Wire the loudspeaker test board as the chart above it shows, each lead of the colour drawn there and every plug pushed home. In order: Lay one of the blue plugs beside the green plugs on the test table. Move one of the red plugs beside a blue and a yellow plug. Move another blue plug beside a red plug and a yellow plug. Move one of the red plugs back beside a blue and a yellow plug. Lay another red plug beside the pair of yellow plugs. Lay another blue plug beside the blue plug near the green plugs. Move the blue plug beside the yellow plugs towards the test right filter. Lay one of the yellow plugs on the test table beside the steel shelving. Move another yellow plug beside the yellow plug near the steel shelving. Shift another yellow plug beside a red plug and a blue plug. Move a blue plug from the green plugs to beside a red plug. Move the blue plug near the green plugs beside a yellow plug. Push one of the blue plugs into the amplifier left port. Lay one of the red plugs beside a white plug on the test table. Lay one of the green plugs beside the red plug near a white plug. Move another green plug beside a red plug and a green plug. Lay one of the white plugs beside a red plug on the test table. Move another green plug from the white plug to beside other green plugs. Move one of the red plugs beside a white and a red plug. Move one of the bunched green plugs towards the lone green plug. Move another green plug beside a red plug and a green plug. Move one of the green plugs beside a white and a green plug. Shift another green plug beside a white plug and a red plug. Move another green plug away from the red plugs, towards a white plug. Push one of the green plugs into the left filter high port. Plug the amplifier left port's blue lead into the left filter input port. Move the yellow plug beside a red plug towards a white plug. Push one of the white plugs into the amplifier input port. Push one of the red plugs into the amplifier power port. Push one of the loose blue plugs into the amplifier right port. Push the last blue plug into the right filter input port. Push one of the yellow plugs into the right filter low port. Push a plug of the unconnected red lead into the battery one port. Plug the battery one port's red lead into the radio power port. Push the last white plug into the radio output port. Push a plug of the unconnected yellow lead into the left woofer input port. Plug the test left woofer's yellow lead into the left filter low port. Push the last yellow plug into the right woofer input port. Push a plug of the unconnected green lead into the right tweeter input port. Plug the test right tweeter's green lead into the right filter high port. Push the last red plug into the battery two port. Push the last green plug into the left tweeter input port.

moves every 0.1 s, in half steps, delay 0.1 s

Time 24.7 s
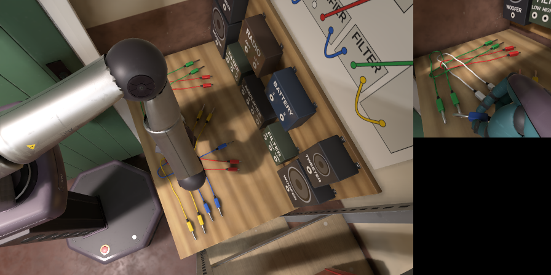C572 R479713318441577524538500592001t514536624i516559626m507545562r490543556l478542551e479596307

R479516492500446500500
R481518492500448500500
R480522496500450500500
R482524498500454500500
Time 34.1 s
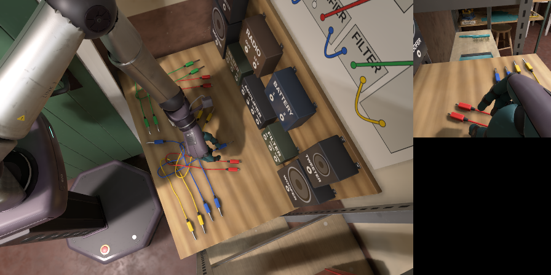C572 R521707303563577498498499400012t515528625i516566625m506543575r490540566l478539559e459585329

hold
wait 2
R507504495t500501500i500499500
R516512491t500502500i499500500
R531524486t500506499i500496499m500500499r500500499
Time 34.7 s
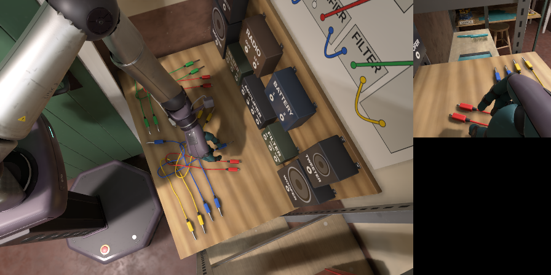C572 R522707303564577498497500400012t515528625i516566625m506543575r490540566l478539559e459586329

R545536481500498500500t500501500i499500500m501500500r501500500
R553546478i500499500r500500501
R554550476r500500501
R545550481500498500500m499500500e528558492
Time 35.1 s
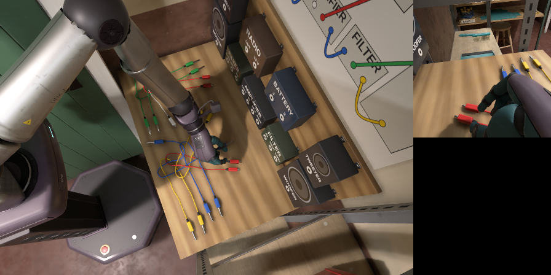C572 R528712301564577498497500400008t515530624i515564625m507543574r490540566l479539559e463592327

R533546486m499500500e521554496
R520540492e515546499
R511532494e510538500
R505524497
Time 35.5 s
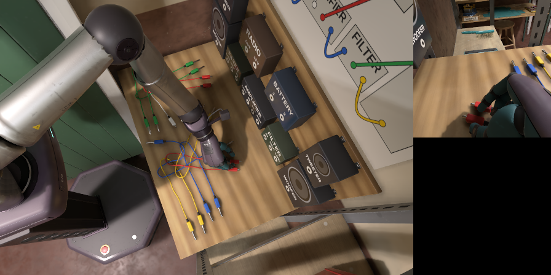C572 R534719299564577498498500400009t515530625i515564625m506543574r490540566l479539559e467600326

R502516498
hold
R498504498
hold
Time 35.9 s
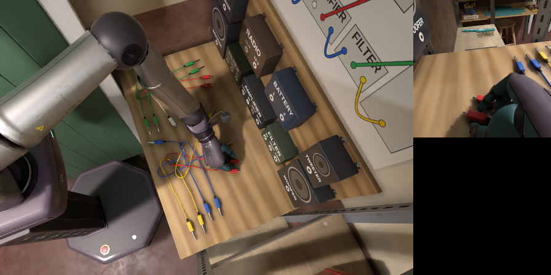C572 R535723299564577498498500400009t516530625i515564625m506543574r490540566l479539559e468603326

Rt499505500i500497501
hold
Rt499506500i500495500
Rt499506500i501493500
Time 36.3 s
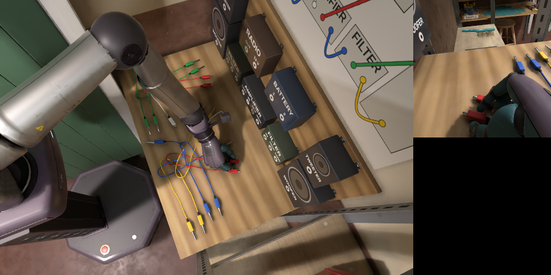C572 R535723299564577499498500400005t516532625i515562626m506543574r490540566l479539559e468603326

Rt499506500i501493500
Rt499505498i501494498r500500499
Rt500513495i502487494m500500498r500500497l500500498
Rt501520491i503480490m500500497l501500497
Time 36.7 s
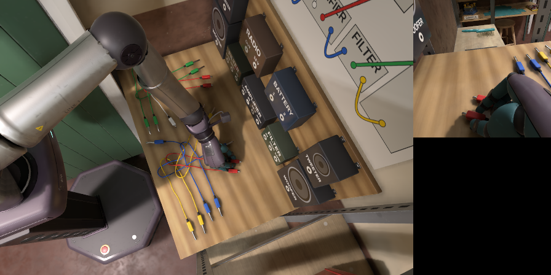C572 R535722299564577499498500400001t516535626i516559627m506543574r490540566l479539559e468603326

R498498498t501522491i503479491r500500497
R498494498t501522491m500500497r500500497l501501497
R498486498m500500497r500500497
R496474497t501515495i503485495m500500497r500500497l500500498
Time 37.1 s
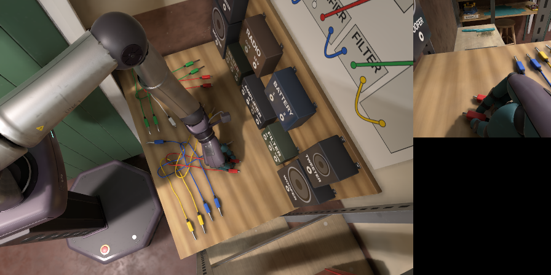C572 R535723299564577499498500400000t516536624i516558625m506544571r490540563l479539556e468603326

R495468497t500509497i502490497m500500497r500500497l500500498
R493466496m500500497l500500498
R494474499m500500497r500501497l500501498
R496484497t501510497m500500497l500501498
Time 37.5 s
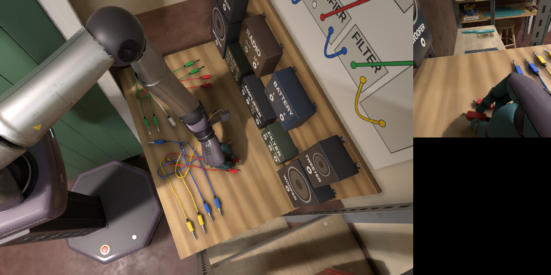C572 R534719299564577499498500400001t516536624i516559626m506544568r490540559l479540553e467599326

hold
Rm500500497r499501499l500501499
R498498498
hold
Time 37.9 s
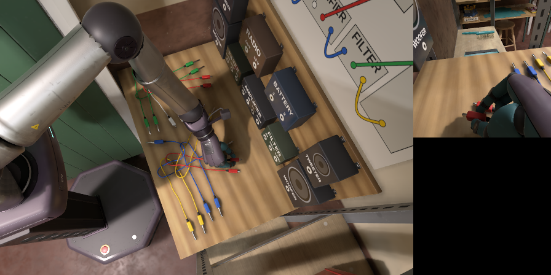C572 R534717299564577499498500400001t515536624i516559626m506544564r490541557l478541551e467598326

Rm500501499r500502499
R495496495500504500500
R490490490500508500500
R478480479500518500500
R463472470500528500500
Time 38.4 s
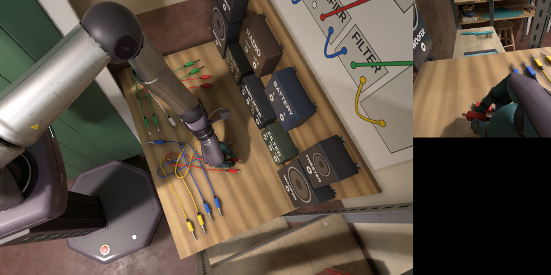C572 R534716298564577498496500400001t515536624i516559626m506545562r490543556l478542551e467597326

R452466464500538500500
R445466462500546500500
R442470464500550500500
R441476467500552500500t503512496i502487495
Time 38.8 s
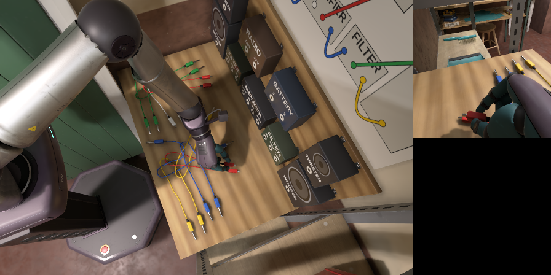C572 R527712293563577487479500402001t515536624i516559626m506545562r490543556l478542551e468592323

R444480472500550500500t503514496i502485495e510488480
R450484475500552500500t502517495i502484494e512494480
R453490480500550500500t502519493i503482493
R455494480500552500500t502516494i503484494
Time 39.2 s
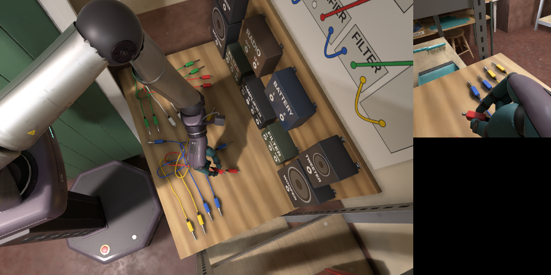C572 R519708288557576470454500411001t517536624i516558626m506545562r490543556l478542551e469589319

R459498479500552500500t502518493i503482493
R462502478502552500500t501511496i501487495
R464506478502552500500t501509497i501490496
R462512476502550500500
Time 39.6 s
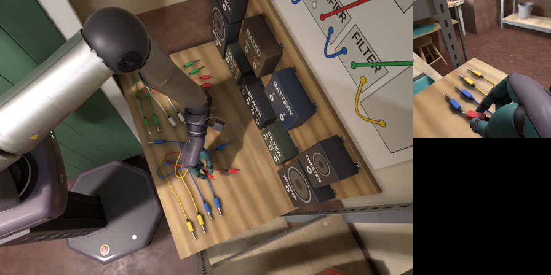C572 R512708285547576455431500428001t517536624i516559626m506545562r490543556l478542551e472590315

R462516476500550500500e534526454
R461520473500550500500e539526441
R459524473500552500500e543532429
R455530472500552500500e542534423
